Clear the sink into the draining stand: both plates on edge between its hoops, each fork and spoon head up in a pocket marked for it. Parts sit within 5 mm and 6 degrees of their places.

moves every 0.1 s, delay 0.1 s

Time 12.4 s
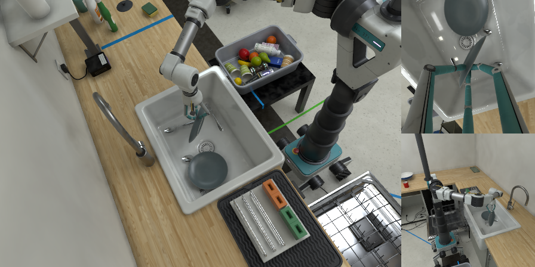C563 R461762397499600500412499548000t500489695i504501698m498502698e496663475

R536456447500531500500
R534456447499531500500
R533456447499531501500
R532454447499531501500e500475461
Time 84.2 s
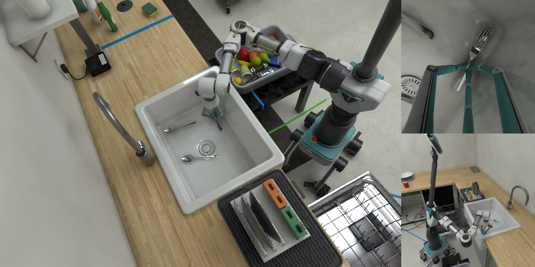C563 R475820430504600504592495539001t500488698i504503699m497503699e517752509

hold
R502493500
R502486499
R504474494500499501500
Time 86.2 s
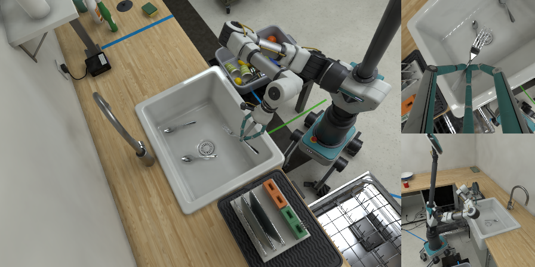C563 R510760365452586482550544575001t500488698i504503699m497504699e506711463

R551469443500483535500e528456423
R550469443502484536500e539456420
R550469443503486537500e547459420
R549470442505487537500e555467419
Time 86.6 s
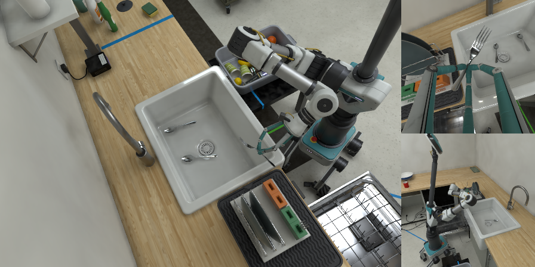C563 R525747345426560470512556582001t500488698i504503699m497504699e515695436

R546473440506489537500e561474422
R541477436510490537500e574473430
R535482432513491537500e579478437
R526489429517493534500e573490443
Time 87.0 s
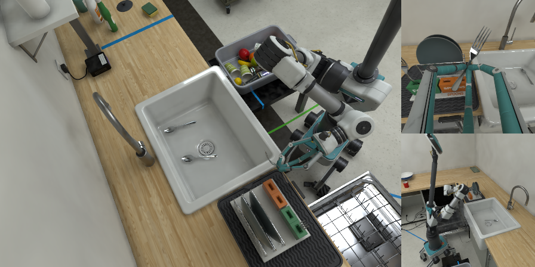C563 R539736323411526463478546586001t500488698i504503699m497504699e537683409

R518495430520495530500
R510499437519497525500e541516454
R506501448517498520500e527520462
R504500464512498514500e517516474
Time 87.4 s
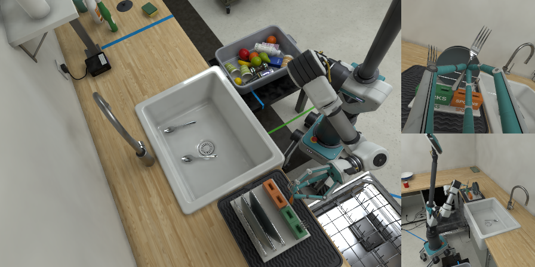C563 R545733300408502462463515592001t500488698i504503699m497504699e561682389

R502500477508499509500
R502499488504499505500
hold
hold
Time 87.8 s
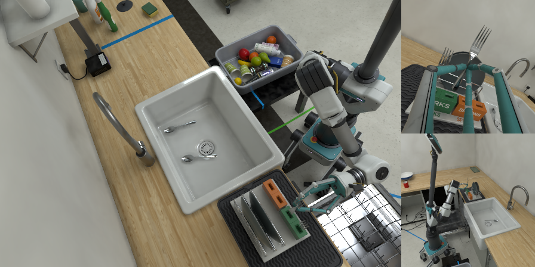C563 R546733291408496461461502592001t500488698i504503699m497504699e567686382

hold
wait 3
R501499501
R501500501
hold
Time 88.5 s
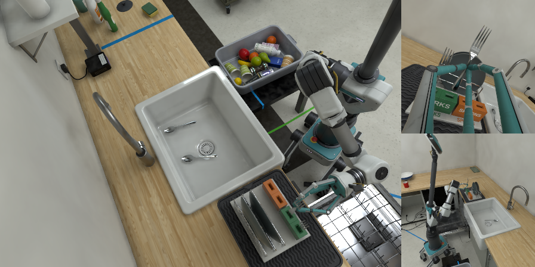C563 R546733291408496461461502592001t500488698i504503699m497504699e567686382

hold
R501499501
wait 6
R501505500499500499500
R501511499498500498500
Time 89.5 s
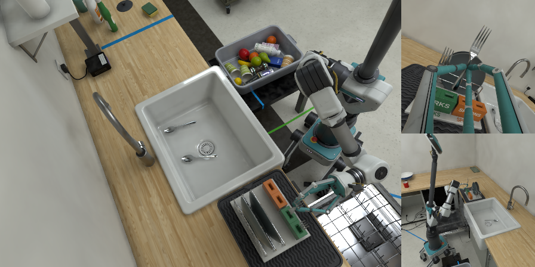C563 R546733291408496461461502592001t500488698i504503699m497504699e566686382

R501516499498501497500
R501518499
R501518500
R501519500499500499500
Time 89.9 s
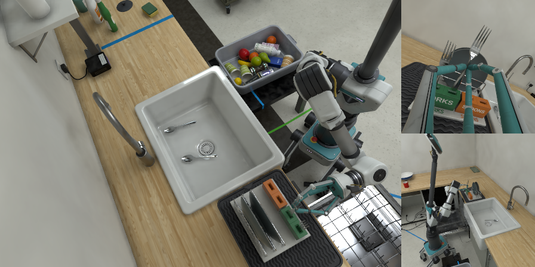C563 R546739291408498462461505592001t500488698i504503699m497504699e566690379

R501520500
R500520500
R500521500
R500521500
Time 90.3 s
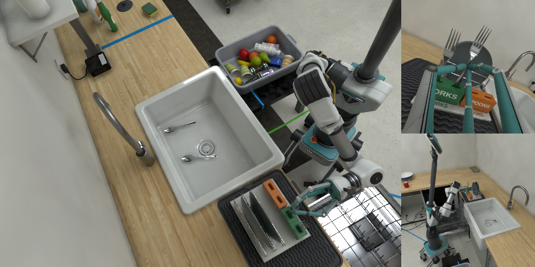C563 R545746291408498461461506592001t500488698i504503699m497504699e565693376

R501518500
R502514500
R502508500
hold
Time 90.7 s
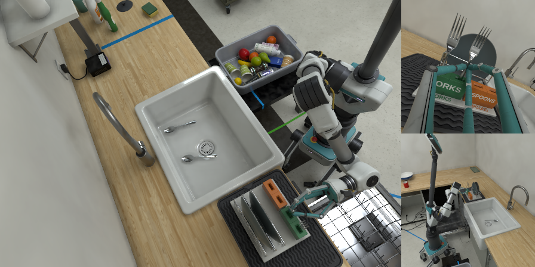C563 R545752291408498461461506592001t500488698i504503699m497504699e565696374

R501500501
hold
hold
R501497500
R501495500
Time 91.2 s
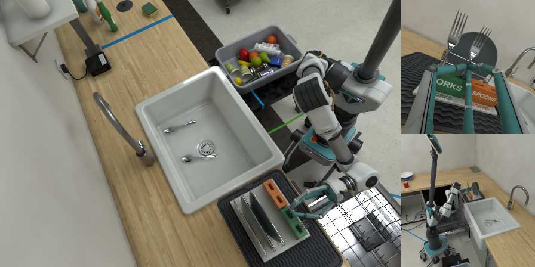C563 R545753291408498461461506592001t500488698i504503699m497504699e565697374

R501495501
R501497502
R501500502
R502502501
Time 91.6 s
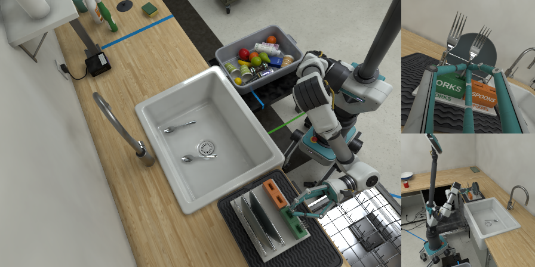C563 R545752291408498461461506592001t500488698i504503699m497504699e565696374

R502502501
hold
hold
hold
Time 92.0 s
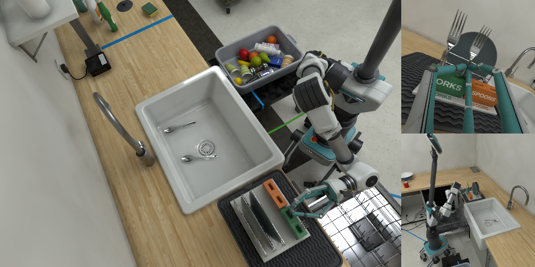C563 R545753291408498461461506592001t500488698i504503699m497504699e565697374

R501499500t500513496i483490492m517489492
Rt500499500i500500501m500500501
Ri501500500m499500500
Rt500499499i501501499m499500499
Rt500499500i501501499m499500499
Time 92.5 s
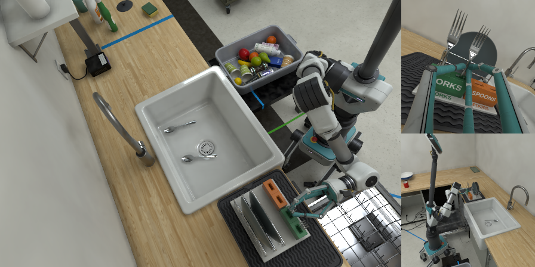C563 R545753291408498461461506592006t500486698i506504700m495505700e565697374

Rt500498500i502501500m498501500
Rt500494501i507504500m491504500
Rt500494501i507504500m490504500
Rt500497501i506503500
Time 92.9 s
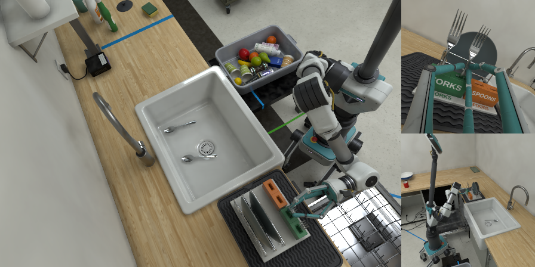C563 R545753291408498461461506592013t500483698i509506699m492506699e565697374

Rt500501500
R506499502t500503500
R514499506t500503500m500499500
R522499509
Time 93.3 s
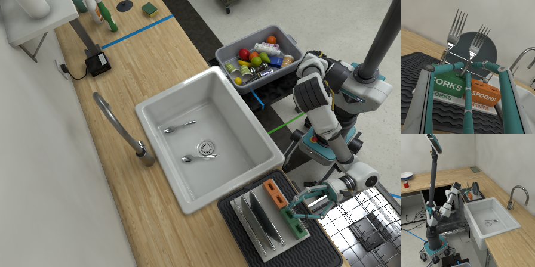C563 R545753291408498461461506592023t500481699i515509699m485509699e565697374

R526499512
R526498514
R523495517
R517494516
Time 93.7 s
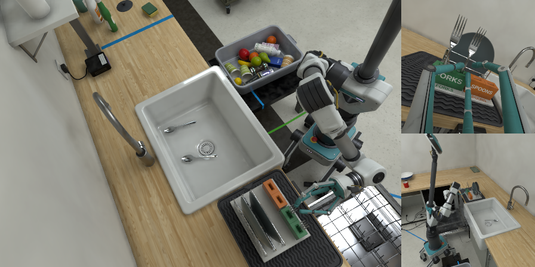C563 R553753295408498461461506592022t500483699i515509699m485509699e568696373

hold
R504498504
hold
hold
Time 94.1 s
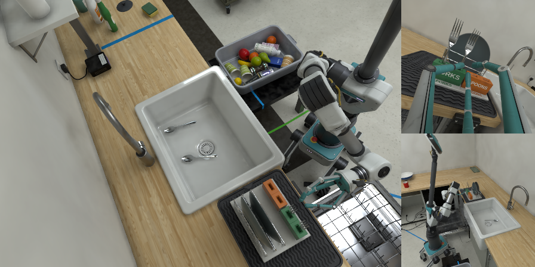C563 R557752299408498461461506592022t500483699i515509699m485509699e569695374

hold
R499497502498500499500t500499500i501501500m499501500
R496494504495500496500
R491488508490500491500
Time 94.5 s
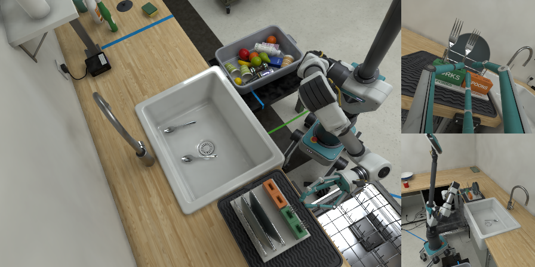C563 R557752299408499461461508592023t500482699i515509699m484509699e569695373

R485483512484500487500e481482522
R479479517479501482500e477476531
R473477521474502479500e468477537
R468478524472504475500e454486540
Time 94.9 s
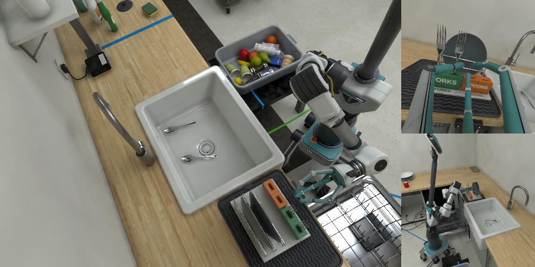C563 R551747303408506461465531588024t500482699i516509699m484509699e563690380

R463481526471505474500
R459486529471507473500
R456490531471508473500
R453495533471510472500
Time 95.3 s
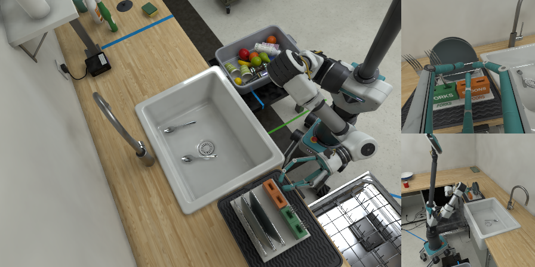C563 R536742314411524462489571570024t500482699i516509699m484509699e540687399

R450499534472512472500
R448504536473513473500
R446508537474515473500e448528562
R444511538475516473500e453532565
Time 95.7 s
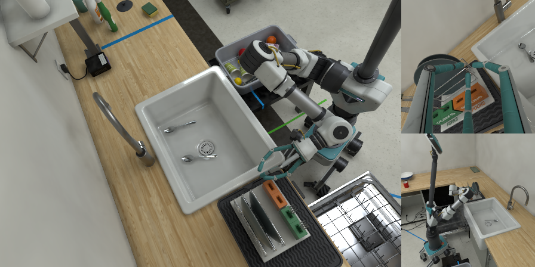C563 R520744324415539464520587546024t500482699i516509699m484509699e525692414

R444512538476518473500e458535566
R445514537477519473500e464538564
R447517536478520473500e471539560
R449519534479522473500e477538555
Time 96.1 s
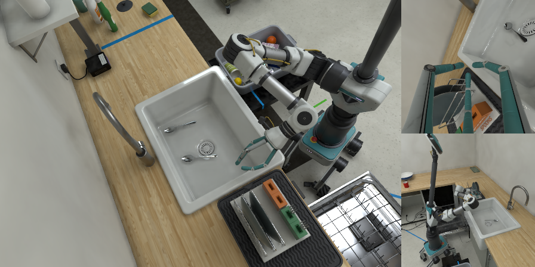C563 R501750337424556467555582513024t500482699i516509699m484509699e510703436

R452521532480523473500e483536549
R454524530481525474500e486536543
R457527529483526474500e488537537
R460529527485527474500
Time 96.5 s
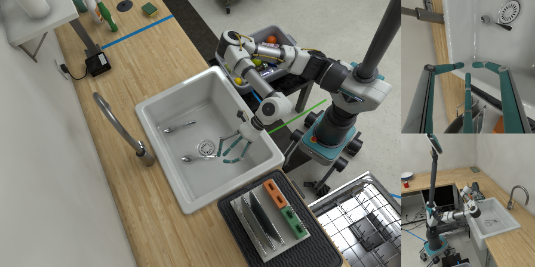C563 R483760350438573472578556472024t500482699i516509699m484509699e502718457

R463532526486528474500
R466535523488529475500
R468537521490530475500
R470539520492531475500
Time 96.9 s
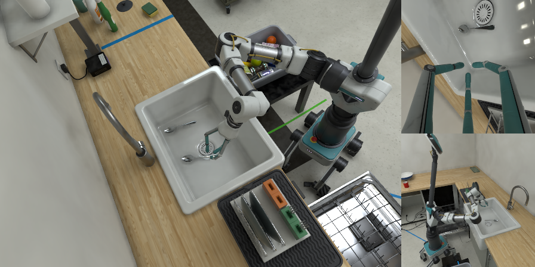C563 R472772358452585478577528443024t500482699i516509699m484509699e500725463

R472541519493532476500e497515505
R472542519495533477500
R473542519497533477500
R473540518499533479500
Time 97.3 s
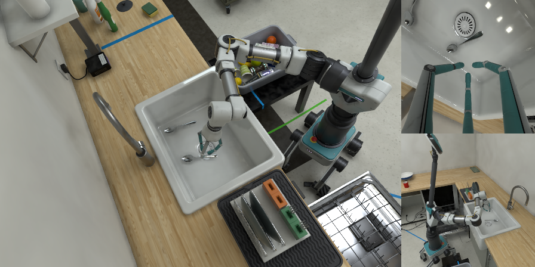C563 R462789366475596487550501413024t500482699i516509699m484509699e499732465

R475539517500532480500
R478533515501528484500
R482528512502523487500
R488519509502516491500e498504489
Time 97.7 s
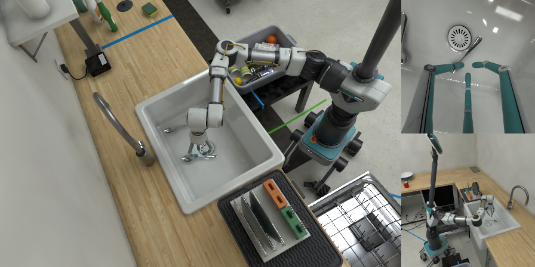C563 R456801371491599493519494402024t500482699i516509699m484509699e498735462

R493512506501511494500
hold
R500500501
hold
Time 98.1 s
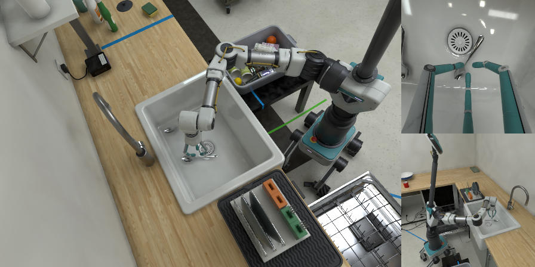C563 R453805373497600495506495400024t500482699i516509699m484509699e497736460

hold
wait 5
R501507499500499500500
R501516498
R501524498501498500500
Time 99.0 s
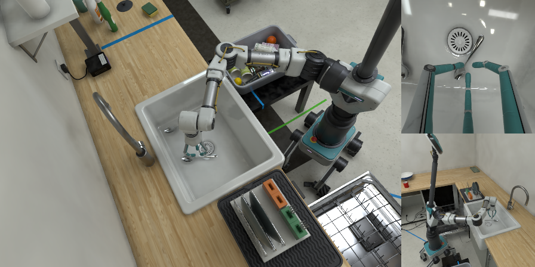C563 R453806373497600495507495400024t500482699i516509699m484509699e497736460

R501525498
R501522498500499500500
R501518499
R501514500
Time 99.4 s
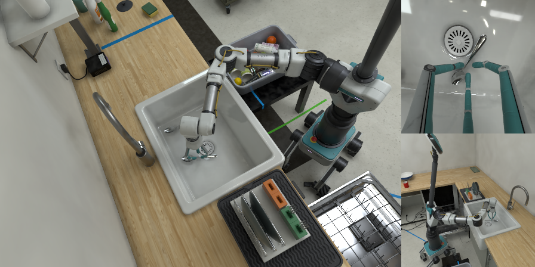C563 R453815372498600495508496400024t500482699i516509699m484509699e497740458

R501511500
R501507500
hold
hold
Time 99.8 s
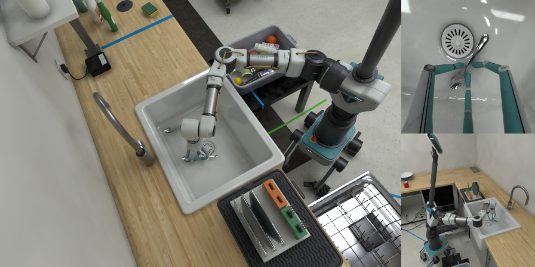C563 R453819372498600495508495400024t500482699i516509699m484509699e496742459

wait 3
R502498499
hold
hold
R502498500500499500500t500504500i496498500m504498500
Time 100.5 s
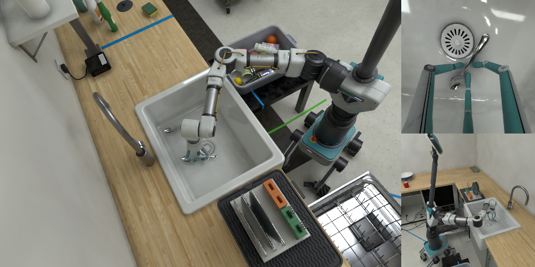C563 R453820372498600495508495400024t500482699i516509699m484509699e496742458

hold
Rt500504500i496498500m504498500
R501498500t500504500i496497500m504497500
Rt500504500m504497500
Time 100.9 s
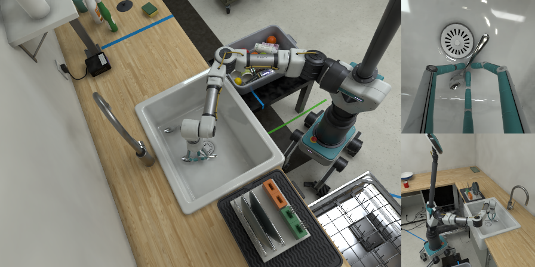C563 R453820372498600495509495401016t500486699i512507699m488507699e496742458

Rt500499500i496497500m504497500
Rt500499500i496497500m504498500
Ri496497500m505497500
Ri496497500m505497500
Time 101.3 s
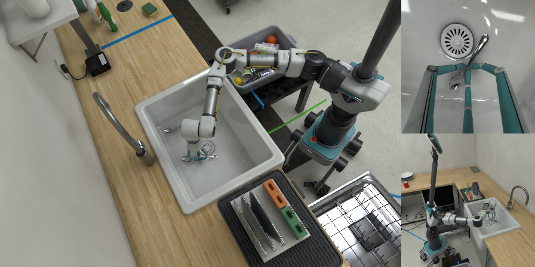C563 R453819372498600495509495401009t500486700i508505700m492504700e496742458

Ri495497500
Rt500506498i494496497m506496497
Rt500517494i481489490m519489490
Rt500526489i470482482m530483482
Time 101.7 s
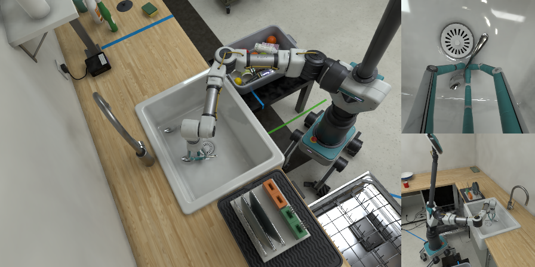C563 R453819372498600495509495401005t500486700i505504700m495503700e496742458

Rt500527488i468481480m533481480
hold
hold
R502493500t500525490i469481482
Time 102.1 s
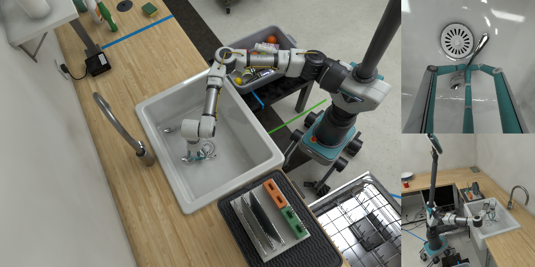C563 R453820372498600495509495401001t500489698i503504699m497503699e496742458

R502487499499500501500e501494500
R505474497498500503500
R510463494497500506500
R520453486493500513500
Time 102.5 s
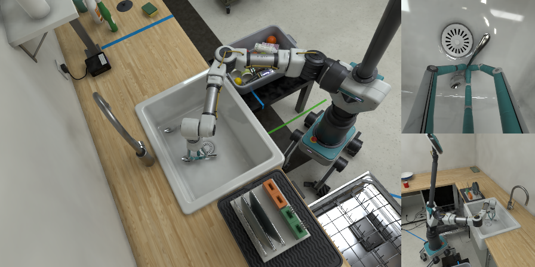C563 R453815371496600493509494401001t500489698i503504699m497503699e497739460

R529447479490499519500
R536442473487499524500
R540439470486499526500e505489516
R542439469485499527500e504488508
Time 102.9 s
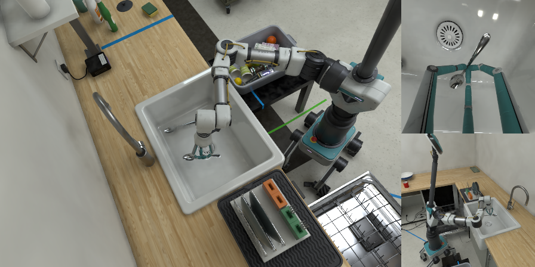C563 R460799365478596484512486402001t500489698i503504699m497503699e498736466

R543438469486498528500e503486501
R544439470487496528500
R545440470489495528500
R546442471490494528500
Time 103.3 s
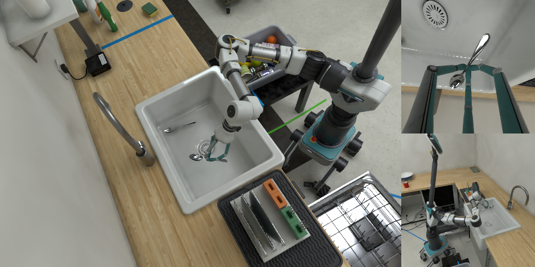C563 R472777353449580468520475405001t500489698i503504699m497503699e499731466

R547442472492494528500e500480469
R548442473494494528500e503474465
R548442473496494528500
R549444473498494529500
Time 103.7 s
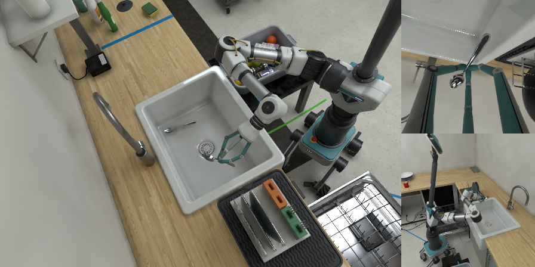C563 R486756343429555457535475410001t500489698i503504699m497503699e500724456

R551447472499495529500
R554455468499496527500e518469441
R558464462499497525500e525469432
R561478456499498521500e536462428
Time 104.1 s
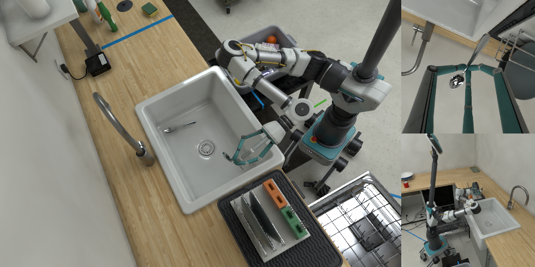C563 R502736332418528451548487413001t500489698i503504699m497503699e504713438

R563490453500499518500e549457426
R561501453500499514500e557458431
R557509455500500511500e562465435
R548512460500500507500e556475447
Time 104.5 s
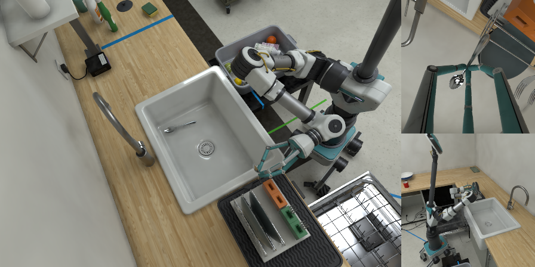C563 R525730315414507449551499414001t500489698i503504699m497503699e525696407

R540510467500500505500e552479459
R529506478500499503500e537487474
R519504486500499502500
R510502493
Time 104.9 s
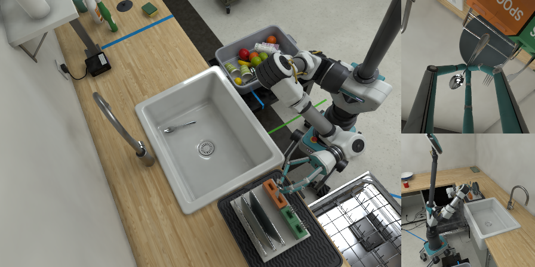C563 R537733304414502449551502414001t500489698i503504699m497503699e539690396

hold
hold
hold
hold
